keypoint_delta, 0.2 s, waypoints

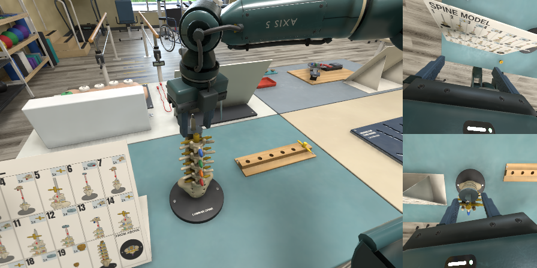R -13 254 353, -7 99 13, 85 -1 53, 52. L -387 145 136, 0 100 0, 95 0 31, 110. Base. Head -18 38. Camera 525, 0 62 79, 100 0 0

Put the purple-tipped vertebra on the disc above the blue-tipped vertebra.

R514447478500499497499500498 L500500500 B500500500
